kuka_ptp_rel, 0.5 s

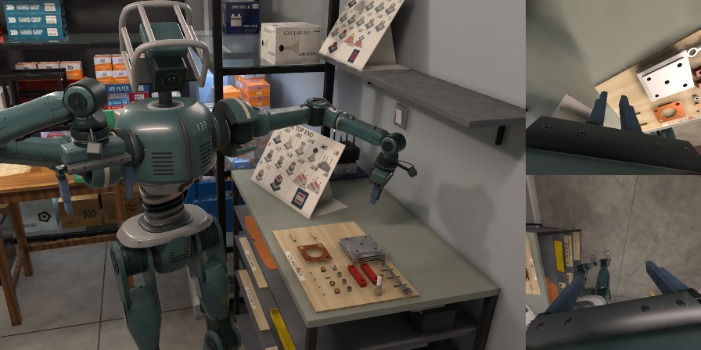R joints 137 63 -103 108 -60 110 -131, 360 -298 418, 0 0 -100, 0 -100 0, 110. L joints 85 94 -94 84 91 -93 14, 297 605 150, -20 -3 -98, 40 -91 -5, 23. Torso joints 483. Base. Camera 1242 -526 842, -75 53 -40, 58 82 1

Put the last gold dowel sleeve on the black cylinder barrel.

R: PTP_REL {A1 0.02, A2 -0.05, A3 0.01, A4 -0.08, A5 0.02, A6 0.03, A7 -0.02}
L: PTP_REL {A1 -3.67, A2 -17.60, A3 -1.42, A4 -10.12, A5 10.91, A6 7.66, A7 30.97}
